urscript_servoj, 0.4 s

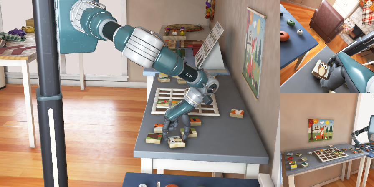R joints 65 73 -96 95 99 -93 -149, 323 -381 25, 0 0 -100, -99 17 0, 32, tips 15 14 124, 16 78 125, 6 43 70, -10 40 62, -21 39 56. Torso joints 732. Base. Camera -129 -1526 589, 26 92 -31, 96 -27 0
servoj([1.1312, 1.2699, -1.6715, 1.6631, 1.7320, -1.6159, -2.6067])
rq_move(171)
set_thumb([0.015, 0.014, 0.124])
set_index([0.016, 0.078, 0.125])
set_middle([0.006, 0.043, 0.070])
set_ring([-0.010, 0.040, 0.062])
set_little([-0.021, 0.039, 0.056])
set_torso([0.732])
set_base([0.000, 0.000, 0.0000])

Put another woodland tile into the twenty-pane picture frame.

servoj([1.1730, 1.2860, -1.5926, 1.7012, 1.8818, -1.6252, -2.3641])
rq_move(210)
set_thumb([0.016, 0.025, 0.123])
set_index([0.016, 0.068, 0.124])
set_middle([0.006, 0.043, 0.066])
set_ring([-0.010, 0.040, 0.058])
set_little([-0.021, 0.040, 0.053])
set_base([0.000, 0.000, -0.0004])
